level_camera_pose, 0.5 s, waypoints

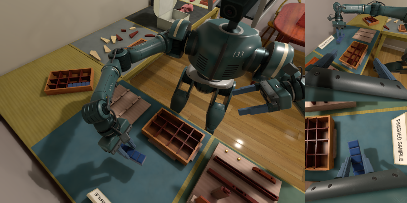R -68 558 205, 40 89 -21, -46 -1 -89, 34. L 302 398 319, -86 50 9, 26 29 92, 110. Base. Camera 655, 2 79 62, 100 -3 0
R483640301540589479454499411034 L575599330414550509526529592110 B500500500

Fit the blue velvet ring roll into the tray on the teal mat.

R515638335537589473442500418025 L576599330
